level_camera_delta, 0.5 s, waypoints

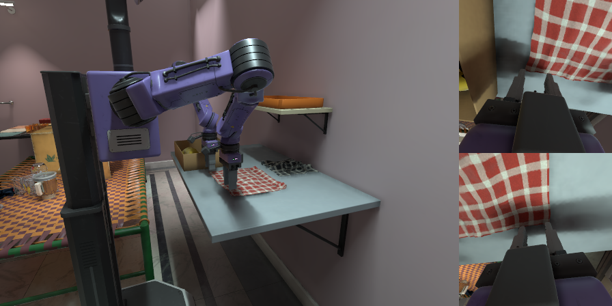R 0 345 846, 0 100 0, 38 0 -93, 39. L -90 346 1063, 0 100 0, 37 0 -93, 42. Base. Camera 1191, 0 26 97, 100 1 0

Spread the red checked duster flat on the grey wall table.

R507533498500500500500 L506533496500498500500 B500500500
